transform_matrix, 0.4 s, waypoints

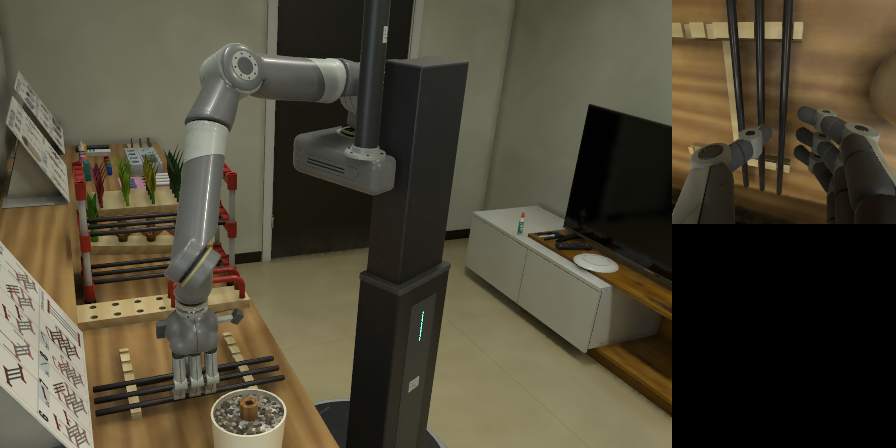R 21 571 74, 16 -7 -98, -89 43 -18, 32, tips 0 -28 176, 30 26 178, 0 27 178, -30 26 178. Base. Camera -872 1225 846, 59 -72 -36, -75 -65 6
matrix: -0.437 -0.885 0.160 0.021 -0.899 0.431 -0.074 0.571 -0.003 -0.176 -0.984 0.074; gripper: 0.032; thumb: 0.000 -0.028 0.176; index: 0.030 0.026 0.178; middle: 0.000 0.027 0.178; ring: -0.030 0.026 0.178
base: 0.000 0.000 0.000

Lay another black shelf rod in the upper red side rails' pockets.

matrix: -0.437 -0.885 0.160 0.027 -0.899 0.431 -0.075 0.566 -0.003 -0.176 -0.984 0.040; gripper: 0.023; thumb: 0.000 -0.022 0.175; index: 0.030 0.021 0.178; middle: 0.000 0.023 0.178; ring: -0.030 0.021 0.178
